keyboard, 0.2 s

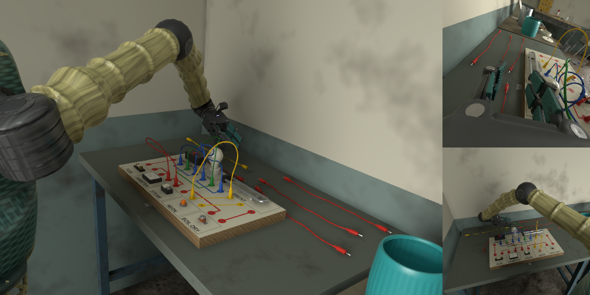R 58 437 1336, 51 39 -76, -83 -1 -56, 50. Base. Camera 566, 2 33 95, 100 -5 0

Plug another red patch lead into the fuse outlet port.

> d17 f32 s18 k3 l2
